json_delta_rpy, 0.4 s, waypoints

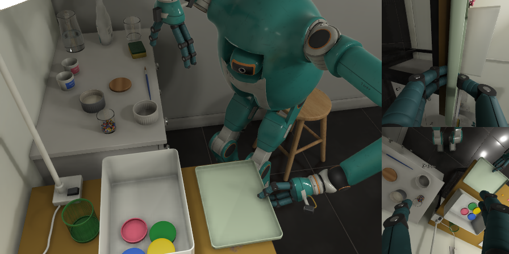R 438 -40 381, 0 0 -100, 0 100 0, 126, tips 0 -75 146, 12 74 147, -12 74 147. L 405 311 -4, 74 -61 -29, 22 -18 96, 1, tips 0 18 143, 12 -1 145, -12 -1 145. Camera 964 548 857, -51 -50 -70, -69 72 -1

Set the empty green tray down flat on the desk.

{"right": {"position": {"x": 0.0, "y": -0.1, "z": 0.0}}, "left": {"position": {"x": -0.1, "y": 0.0, "z": -0.5}, "rotation": {"roll": -0.1, "pitch": -0.1, "yaw": 0.0}, "grip": 0.32, "thumb": {"thumb_x": 0.0, "thumb_y": 20.6, "thumb_z": 1.9}, "index": {"index_x": 0.0, "index_y": -27.0, "index_z": 0.8}, "middle": {"middle_x": 0.0, "middle_y": -27.0, "middle_z": 0.8}}}
